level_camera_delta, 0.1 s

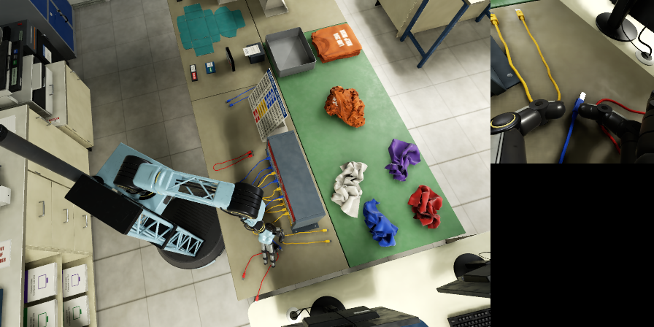R 117 1641 144, 58 70 -42, -47 -13 -87, 18, tips 0 -23 158, 30 123 159, 0 19 159, -30 122 159. Camera 1659, -5 93 37, 100 5 0

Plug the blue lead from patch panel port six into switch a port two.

R496503496499501501502t500501500i500503498m500502501r500503497
